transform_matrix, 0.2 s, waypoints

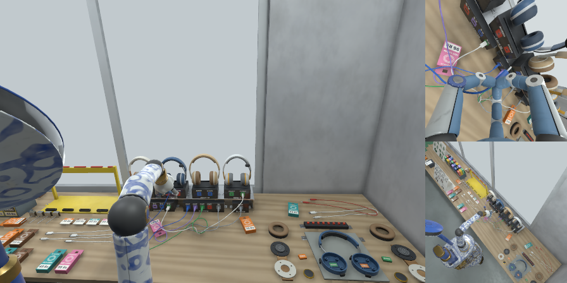R 607 55 208, 62 -1 -79, 39 -87 31, 2, tips 0 -9 133, 7 4 130, -8 6 134. Base. Camera -312 -239 784, 94 8 -33, 7 -100 -4
matrix: 0.684 0.386 0.619 0.607 0.495 -0.869 -0.006 0.055 0.536 0.310 -0.785 0.208; gripper: 0.002; thumb: 0.000 -0.009 0.133; index: 0.007 0.004 0.130; middle: -0.008 0.006 0.134
base: 0.000 0.000 0.000

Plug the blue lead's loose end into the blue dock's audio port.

matrix: 0.702 0.387 0.598 0.604 0.494 -0.870 -0.017 -0.003 0.513 0.307 -0.801 0.210; gripper: 0.000; thumb: 0.000 -0.005 0.130; index: 0.006 0.003 0.130; middle: -0.003 0.001 0.130
